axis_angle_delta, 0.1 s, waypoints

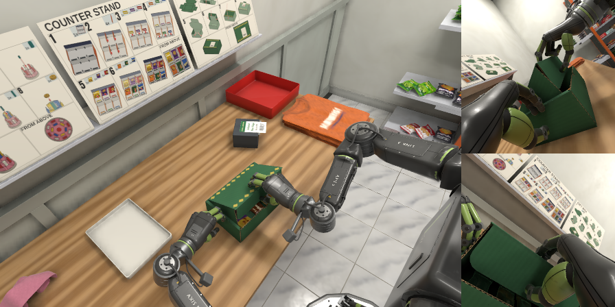R 514 14 129, 72 -3 -69, 69 -1 72, 42, tips 15 18 124, 24 75 126, 7 75 125, -10 40 67, -21 39 60. L 551 161 72, 15 -65 -74, -17 72 -67, 24, tips 15 -27 124, 23 -64 124, 6 -67 125, -10 -41 65, -22 -39 59. Base. Camera 182 427 816, 53 -49 -70, -72 -69 -6

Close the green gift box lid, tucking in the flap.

right position: -1.1 -0.3 -2.0; rotation: 0.06 1.00 -0.01 5.8; gripper: 4.3; thumb: 0.0 -0.2 0.0; index: 0.0 0.1 0.0; middle: 0.0 0.1 0.0; ring: 0.0 0.0 -0.1; little: 0.0 0.0 -0.1
left position: -0.1 -0.1 -0.2; rotation: 0.65 -0.08 -0.76 0.5; gripper: 2.6; thumb: 0.0 0.0 0.0; index: 0.1 -0.5 0.1; ring: 0.0 0.0 -0.1; little: 0.0 0.0 -0.1
base: 0.0 0.0 0.0
